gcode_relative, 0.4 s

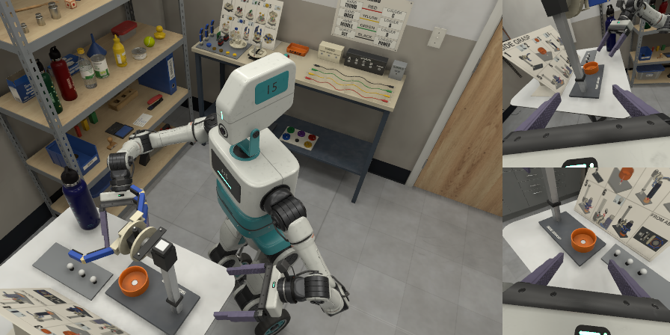R 515 19 84, 27 70 -66, 94 -35 1, 111. L 337 352 141, 68 -59 -43, -68 -73 -9, 128. Base. Camera 561 775 1134, -39 -58 -72, -85 52 4

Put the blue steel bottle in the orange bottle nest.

T1 G91 G1 X-23.8 Y-90.6 Z-2.5 A3.7 B-1.5 C-14.1 S110.7
